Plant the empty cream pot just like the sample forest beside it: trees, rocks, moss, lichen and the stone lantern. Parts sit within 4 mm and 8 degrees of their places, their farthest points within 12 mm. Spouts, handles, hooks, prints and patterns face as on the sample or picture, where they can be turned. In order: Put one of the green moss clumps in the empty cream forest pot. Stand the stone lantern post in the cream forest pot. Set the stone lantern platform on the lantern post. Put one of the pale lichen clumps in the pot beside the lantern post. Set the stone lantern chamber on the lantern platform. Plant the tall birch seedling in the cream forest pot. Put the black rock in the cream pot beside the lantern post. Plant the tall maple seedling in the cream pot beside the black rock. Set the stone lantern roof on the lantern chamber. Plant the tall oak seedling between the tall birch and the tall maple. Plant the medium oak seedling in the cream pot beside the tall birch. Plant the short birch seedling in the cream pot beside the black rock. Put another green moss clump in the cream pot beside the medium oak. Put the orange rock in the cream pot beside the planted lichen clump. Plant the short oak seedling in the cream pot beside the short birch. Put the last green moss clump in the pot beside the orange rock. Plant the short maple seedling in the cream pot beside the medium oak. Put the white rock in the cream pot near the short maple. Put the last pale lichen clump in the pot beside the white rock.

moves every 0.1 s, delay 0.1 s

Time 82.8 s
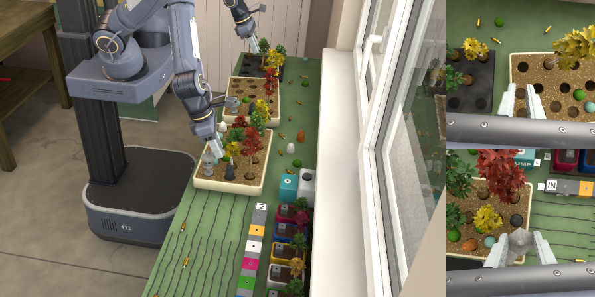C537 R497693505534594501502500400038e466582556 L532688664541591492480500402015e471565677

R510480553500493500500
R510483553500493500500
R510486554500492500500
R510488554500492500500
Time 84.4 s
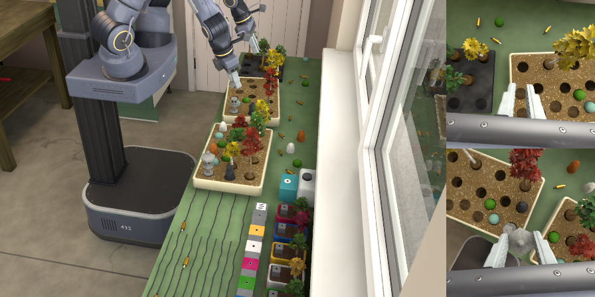C537 R510688597531594514541501409038e452568609 L532688664542591492480500402015e472565676

R500513519e509506504
R499511507e509505498
Re507504496
R499501499
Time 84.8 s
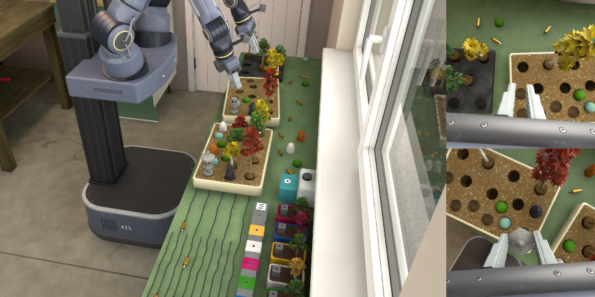C537 R510693602531594515543500410038e455570609 L532688664542591492480500402015e472565676

hold
L499500500
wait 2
R499500499 L499499499
hold
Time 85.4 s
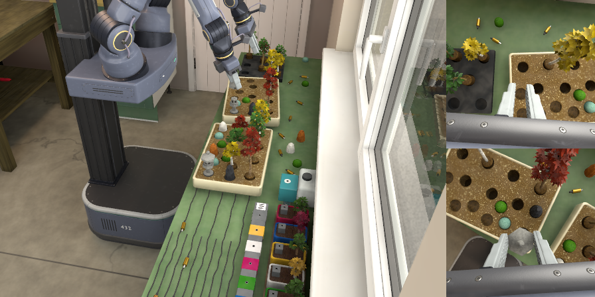C537 R510693602531594515543500410038e455570609 L532688663542591492480500402015e472565676

R499500499
hold
hold
R499506499
R498514499500500501500
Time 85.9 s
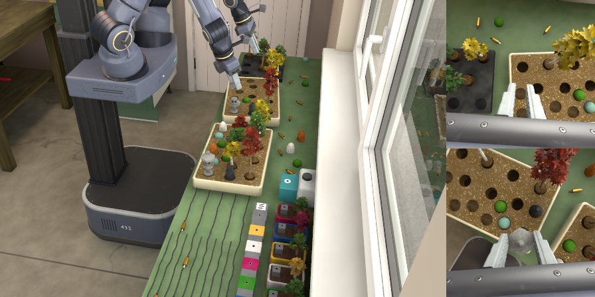C537 R510694602531594515543500410038e456570608 L532688663542591492480500402015e472565676

R498520499
R498520500
R498516499
R498512499
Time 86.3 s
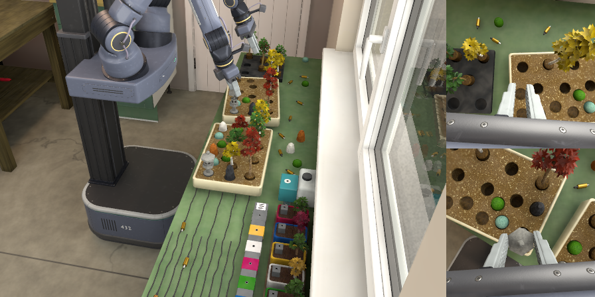C537 R509702601530594515543501410038e463575605 L532688663542591492480500402015e472565676

R499507500
R499504500
R500503500
R500502499
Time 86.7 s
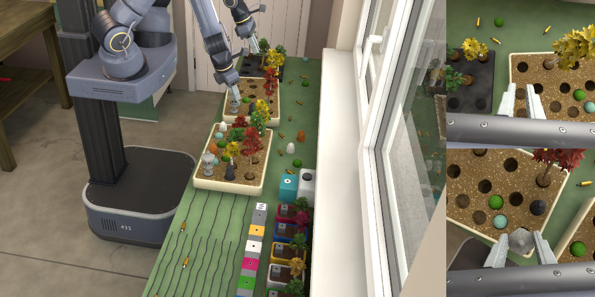C537 R509704601530594515543501410038e465576604 L532688663542591492480500402015e472565676

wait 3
R499500500500500500507
hold
hold
R499499500
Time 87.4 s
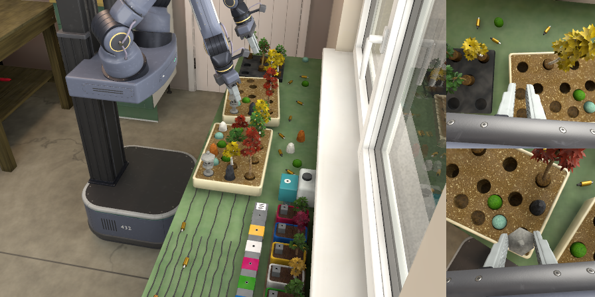C537 R510705601530594515543501410041e465577604 L532688663542591492480500402015e472565676

hold
hold
R498496500 L499501503500501499505
R497490499 L498503511500502498500
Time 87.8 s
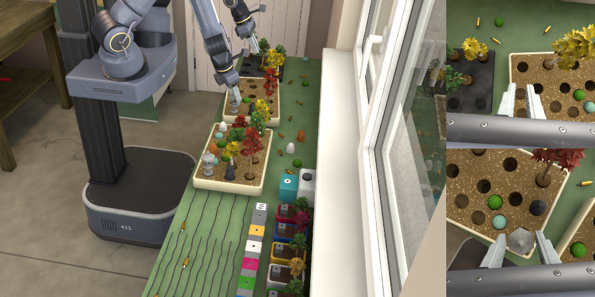C537 R509704601530594515543501410045e465576604 L532688664542590492480500402015e472565676

R496482497500501499500 L495507524499505496500
R496476493500503499500 L491510538498508494500
R501473486499507497500 L487513548497510492500
R510472479499510494500 L483513551497512491500
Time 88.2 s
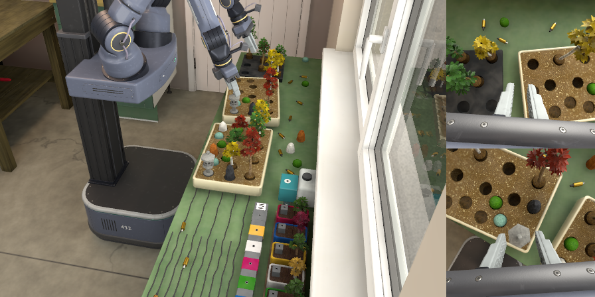C537 R509696598532594513539500408045e458570603 L529692677547587485470500405020e475567691

R520474472498512491500 L480513551496513491500e503516563
R527478471498513489500 L479512550496513490500e500518558
R532480471497515488500 L477513551495513490500e499521554
R535481473497515489500 L478512550495514491500
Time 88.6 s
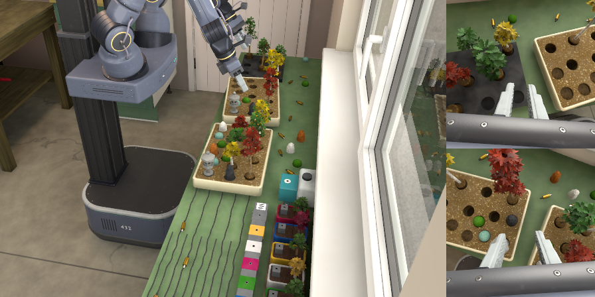C537 R520686587547588504521493402045e455567598 L520697698555578471453500412020e475574715

R534484477497514491500 L479511545495513492500
R532489482498512494500 L482509538495511494500
R531492485498511496500e511510511 L485507533496509494500
R532494485499511498500 L488506532496509494500
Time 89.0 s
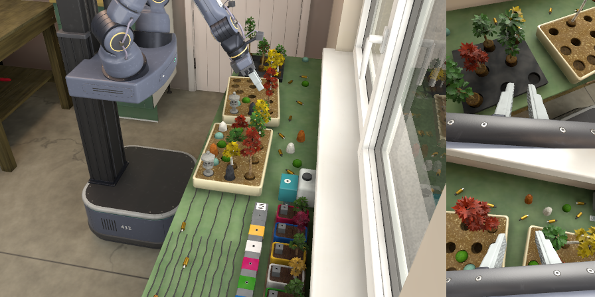C537 R533682579555583492502489401045e458569598 L513701714557570457440500420020e475583729

R537499487501512501500 L488507539495510494500
R541505488503514504500 L490507545494512494500
R540516488505514507500 L497506545493512493500
R538527490507513509500 L505505543493512493500
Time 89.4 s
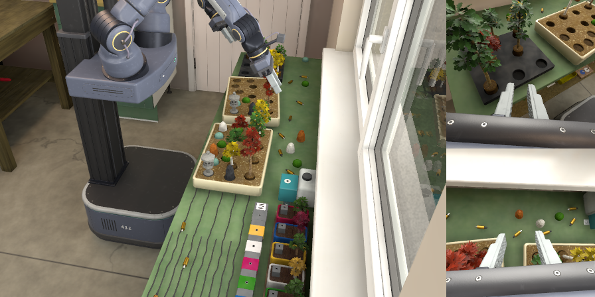C537 R550684575548586485485491402045e469589621 L509704732555561443428500431020e476595739

R533538492509513510500 L517502534493511494500
R527544494509512509500 L526500523494510495500
R521547495507511506500 L527500511496507496500
R516544496505509503500 L521500502497505497500
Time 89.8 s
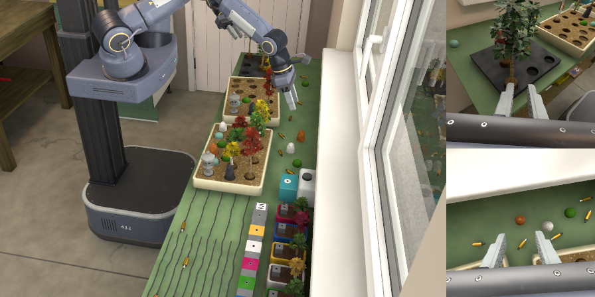C537 R562702573533593487469498405045e483612617 L518706742550552430419500442020e479607745

R510534497 L511499499
R505523498
R502509499
hold
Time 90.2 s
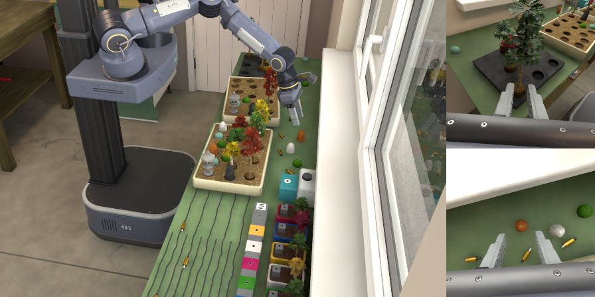C537 R565712572532594488465500406045e486621615 L521706742549550429417500444020e480609745

hold
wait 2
L502505496
L505511492499500501500
L508516486499500502500
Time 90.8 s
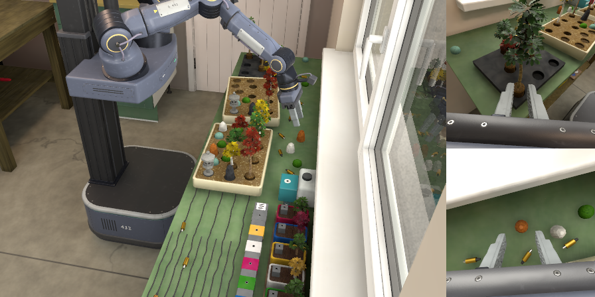C537 R565712572532594488465500406045e486621614 L522707742549550429418500443020e481611745

L510517484499500502497
L510512484
L509506486
L508501487500500500500
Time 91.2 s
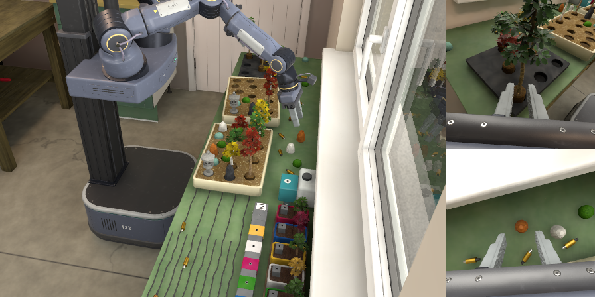C537 R565712572532594488465500406045e486621614 L526713736548550428417497444020e484615743

L506500488
L503500493500500500497
hold
L499499499500500500497
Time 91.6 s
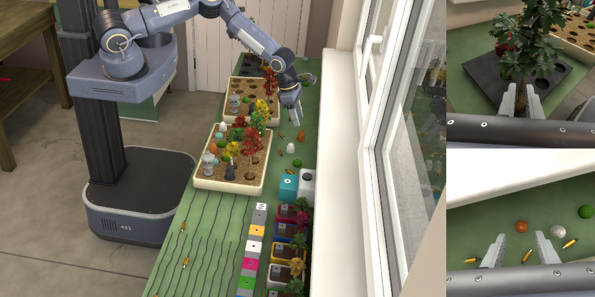C537 R565712572532594488465500406045e486620614 L528714732548550428417497444014e486614742

hold
L499498499500500500497
hold
L499499499500500500497
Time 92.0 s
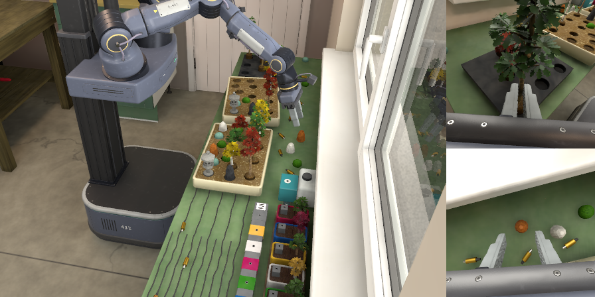C537 R565712572532594488465500406045e486620614 L529714732548550428417497444008e486614742

hold
hold
L499492499
L498484499
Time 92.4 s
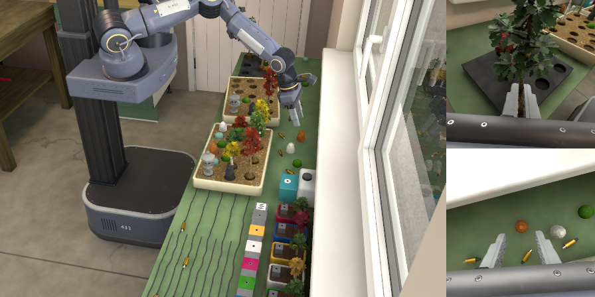C537 R565712572532594488465500406045e486621614 L529713732548550428418497444006e486614742

L497477496500499500500
L495475490500497500500
L492474477500494500500
L489475463500492500500
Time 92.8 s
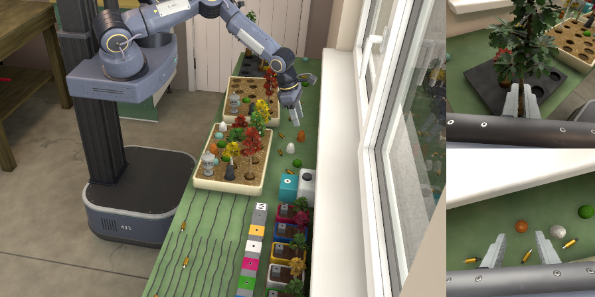C537 R565712572532594488465500406045e486620614 L527705729550550429419497441006e484607740

L489477453500491500500
L492478448500490499500
L495479447500490499500
L497481448500490500500
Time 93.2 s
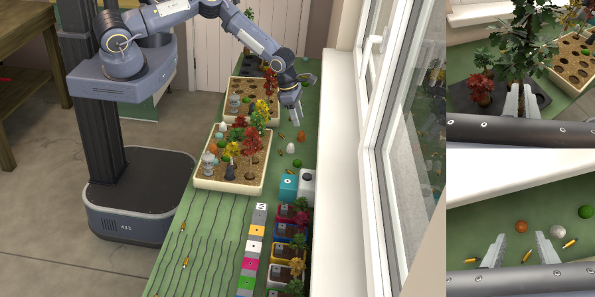C537 R565712572532594488465500406045e486621614 L524695708560550438429498429006e479589732

L499481446500489500500
L500482445499489500500
L501484446499489500500
L502486446500489500500
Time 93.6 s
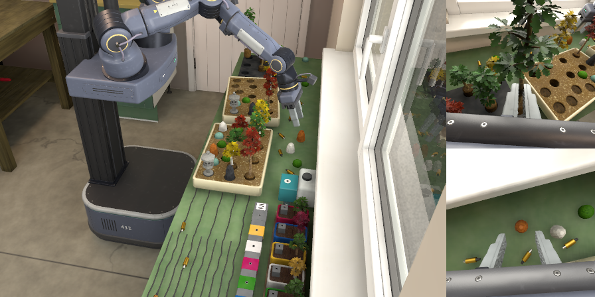C537 R565712572532594488465500406045e486621615 L525688686569550448441497419006e478581724

L503489446500489500500
L503492446500489500500
L502495444500489500500e527503450
L501498445500489500500e527506442
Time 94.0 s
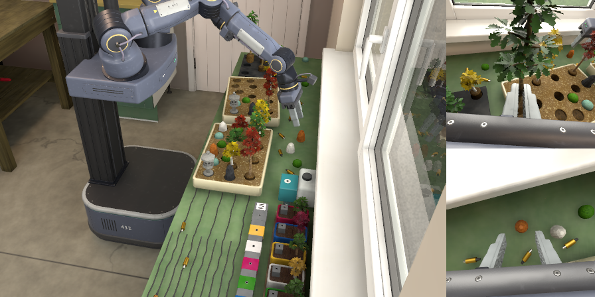C537 R565712572532594488465500406045e486620615 L527685663576550459454497411006e486580709

L501503447500489500500
L500507446500488500500
L499512448500489500500
L498517448500490500500
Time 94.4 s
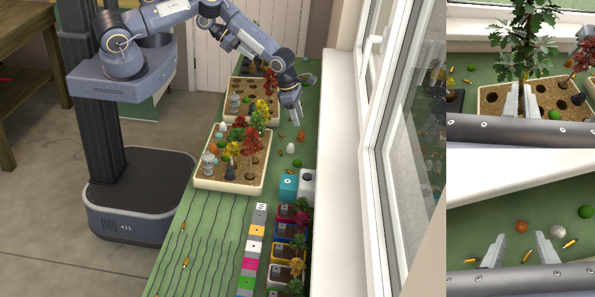C537 R565712572532594488465500406045e486620615 L527688641581550471468497405006e495586683

L499523453500490500500
L499526458500491500500
L502522471500493500500
L505515484500496500500
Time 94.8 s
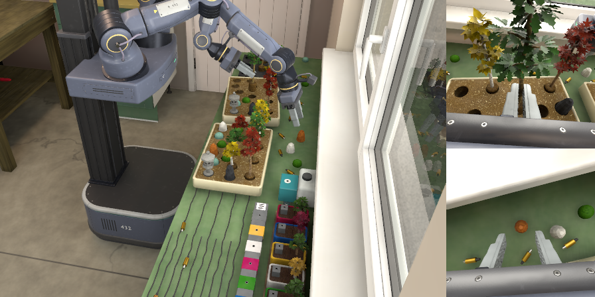C537 R565712572532594488465500406045e486620615 L528698624584550481480497402006e499598662

L504508494
hold
hold
hold
hold
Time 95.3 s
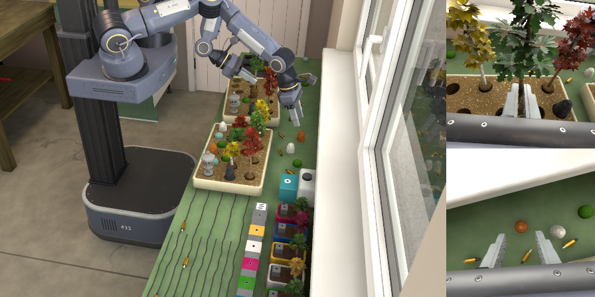C537 R565712572532594488465500406045e486620615 L529700623585550482481497402006e500600660

L506500499500499499500
L512500497501499499500
L519501495502500499500
L524500495502500499500e503502505
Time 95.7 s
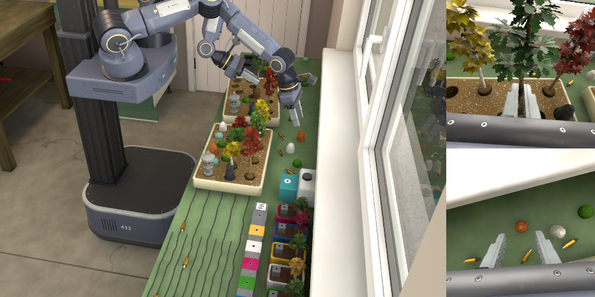C537 R565712572532594488465500406045e486620615 L534700621585550483482499402006e500600660

L525502495502500499500
L523503495502500499500
L515506496
L507509498501500500500
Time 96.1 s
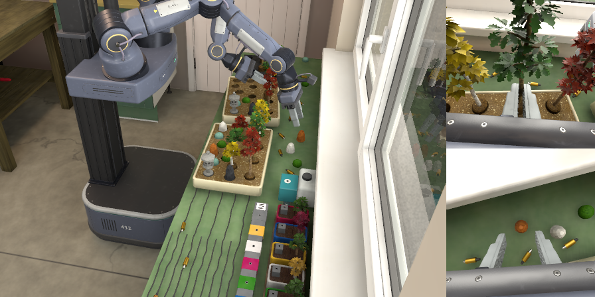C537 R565712572532594488465500406045e486620615 L543702620586549485482502402006e501602661

L501511500
L500510500
L499510500
L499511499
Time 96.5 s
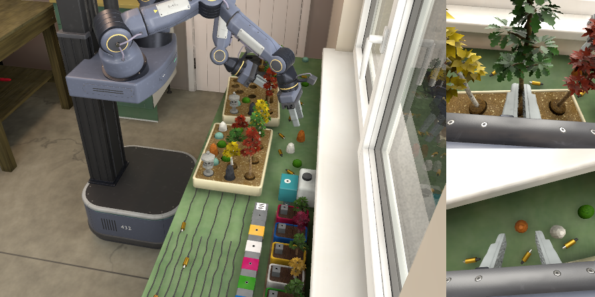C537 R565712572532594488465500406045e486620615 L544706620586550486482502402006e502606659

L499512498
L499509498
L499505498
hold
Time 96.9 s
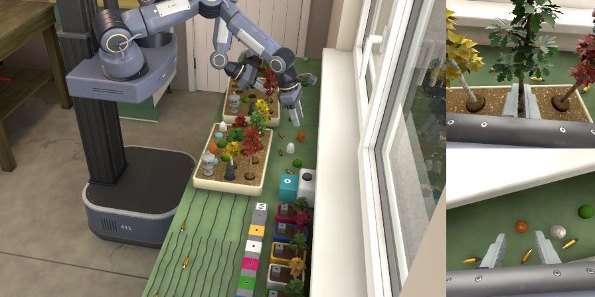C537 R565712572532594488465500406045e486620615 L544710620586550486482503402006e503609658

hold
hold
L499499498499501500509
hold
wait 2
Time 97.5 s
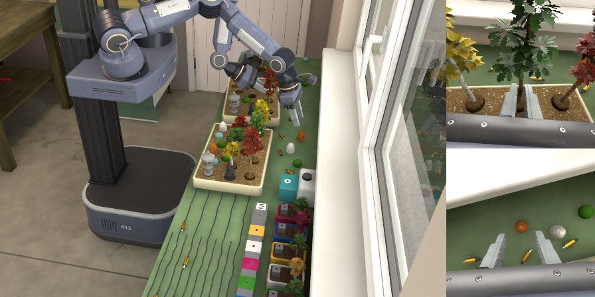C537 R565712572532594488465500406045e486620615 L544710620585550485481502402015e503609658

L498499500500500500500
L492498502
L486496503
L481495504
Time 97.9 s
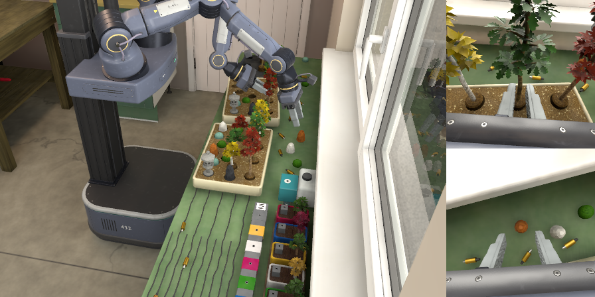C537 R565712572532594488465500406045e486620615 L541710620585550485481502402015e503609658

L480496506
L480496516
L483494527500500500505
L485492540e505493524
